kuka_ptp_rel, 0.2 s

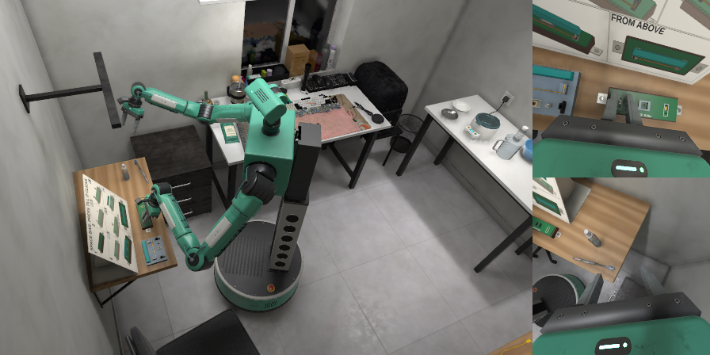R joints 58 20 -21 62 -125 95 -48, 798 -248 1012, 24 44 -87, 89 -46 1, 70. L joints 35 31 -50 106 19 -97 75, 603 208 850, 42 22 -88, 46 -89 0, 15. Torso joints 683. Base. Camera 95 1255 2459, -3 -66 -75, -99 -8 11

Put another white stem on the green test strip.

R: PTP_REL {A1 -0.02, A2 0.00, A3 -0.01, A4 0.11, A5 -0.01, A6 0.04, A7 0.07}
L: PTP_REL {A1 -0.62, A2 2.74, A3 1.18, A4 3.87, A5 1.38, A6 -1.41, A7 0.09}
